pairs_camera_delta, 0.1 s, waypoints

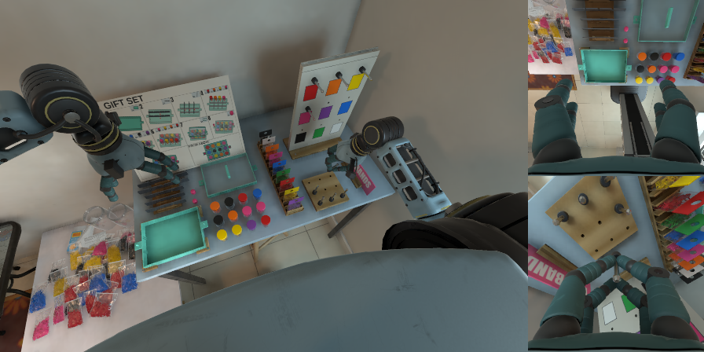R 234 -43 712, -22 28 94, -94 -31 -13, 0, tips 19 -7 131, 19 8 131, -19 5 130, -19 -5 131. L -264 11 468, 0 50 86, 95 -28 16, 112, tips 19 66 131, 19 -66 131, -19 -66 131, -19 66 131. Base. Camera 723, 0 -50 -87

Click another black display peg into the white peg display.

R: position x=+5 y=-29 z=-10 rotation rx=+8.4 ry=-6.6 rz=+7.0 thumb thumb_x=+0 thumb_y=+20 thumb_z=-11 index index_x=+0 index_y=-29 index_z=-19 middle middle_x=+0 middle_y=-27 middle_z=-19 ring ring_x=+0 ring_y=+28 ring_z=-20 | L: position x=+0 y=+0 z=+0 rotation rx=+0.1 ry=+0.0 rz=+0.0 | base forward=+0 left=+0 turn_left=+0.0
